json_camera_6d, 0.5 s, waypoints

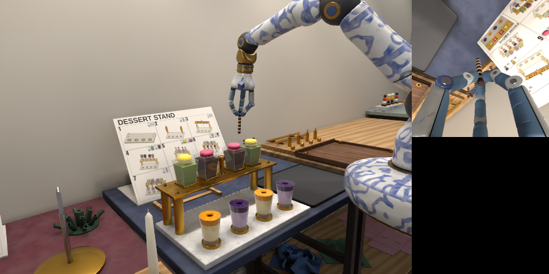R 130 -94 1062, -7 94 34, -74 -28 62, 7, tips 0 -12 146, 10 6 146, -10 6 146. Base. Camera 399, -4 -97 -22
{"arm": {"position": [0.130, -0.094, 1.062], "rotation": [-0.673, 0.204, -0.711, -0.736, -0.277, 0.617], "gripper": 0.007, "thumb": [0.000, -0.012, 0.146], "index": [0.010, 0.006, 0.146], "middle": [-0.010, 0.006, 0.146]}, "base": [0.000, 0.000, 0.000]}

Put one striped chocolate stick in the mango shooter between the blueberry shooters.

{"arm": {"position": [0.135, -0.102, 0.867], "rotation": [-0.674, 0.205, -0.710, -0.736, -0.267, 0.622], "gripper": 0.000, "thumb": [0.000, -0.008, 0.145], "index": [0.005, 0.003, 0.143], "middle": [-0.006, 0.004, 0.144]}, "base": [0.000, 0.000, 0.000]}
